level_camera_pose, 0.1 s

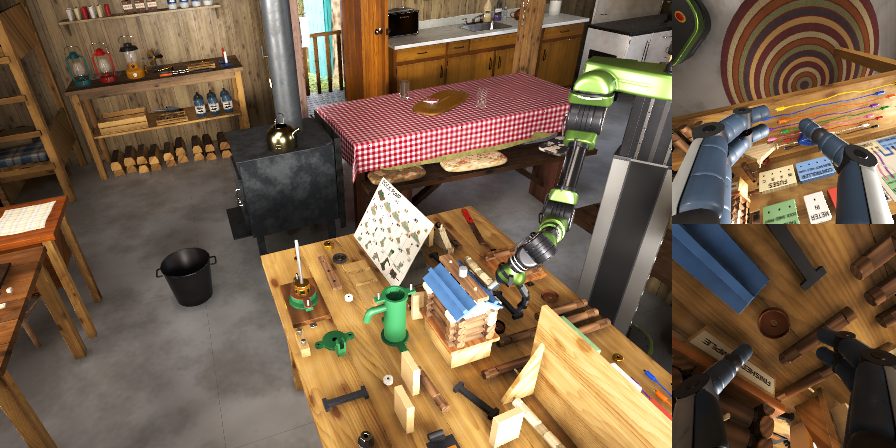R 490 1086 1162, -4 99 -10, 95 0 -32, 71, tips 0 -44 146, 12 43 146, -12 43 146. L 1049 936 938, -18 96 -22, 9 -20 -98, 32, tips 0 25 145, 12 -24 147, -12 -24 147. Base. Camera 1190, -4 54 84, 100 7 0
R622771541496599490595500468071t500500500i500500500m500500500 L762734485482596478509480402032t500500500i500500500m500500500 B500500500

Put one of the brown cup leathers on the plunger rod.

R618775541496599488593499463071t500499500
